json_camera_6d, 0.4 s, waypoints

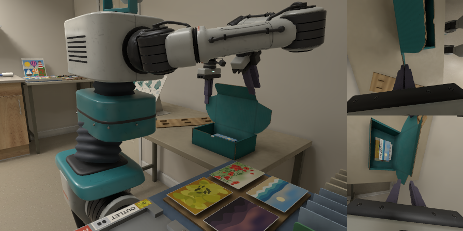R 318 -108 940, 40 70 59, 61 -68 40, 30. L 173 -73 1214, -2 97 26, -73 16 -66, 2. Base. Camera 415, 2 -97 -26
{"right": {"position": [0.318, -0.108, 0.940], "rotation": [-0.678, -0.199, 0.707, 0.614, -0.683, 0.396], "gripper": 0.030}, "left": {"position": [0.173, -0.073, 1.214], "rotation": [0.678, 0.205, -0.706, -0.734, 0.158, -0.660], "gripper": 0.002}, "base": [0.000, 0.000, 0.000]}

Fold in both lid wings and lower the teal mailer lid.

{"right": {"position": [0.369, -0.096, 0.931], "rotation": [-0.675, -0.200, 0.710, 0.703, -0.466, 0.537], "gripper": 0.030}, "left": {"position": [0.173, -0.073, 1.214], "rotation": [0.687, 0.202, -0.698, -0.727, 0.156, -0.669], "gripper": 0.000}, "base": [0.000, 0.000, 0.001]}
